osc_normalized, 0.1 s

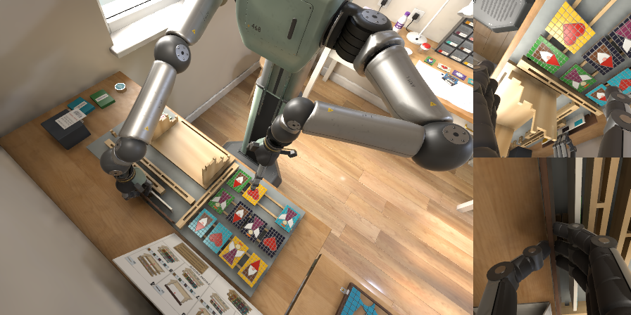R 687 -107 918, -2 0 -100, -100 3 2, 0, tips 0 -9 144, 23 9 147, 0 9 146, -23 9 146. L 394 179 1042, 9 -16 -98, 83 55 -1, 126, tips 0 76 145, 23 -74 147, 0 -74 147, -23 -74 147. Base. Camera 776 296 1742, -45 -23 -86, -60 79 11

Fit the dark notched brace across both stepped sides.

[-0.007, 0.001, 0.015, 0.000, 0.000, 0.000, 1.00, 0.000, 0.000, 0.000, 0.000, 0.000, 0.000, 0.000, 0.000, 0.000, 0.000, 0.000, 0.000, 0.000, 0.000, 0.000, 0.000, 0.000, 0.000, -1.00, 0.000, 0.000, 0.000, 0.000, 0.000, 0.000, 0.000, 0.000, 0.000, 0.000, 0.000, 0.000, 0.000, 0.000, 0.000]
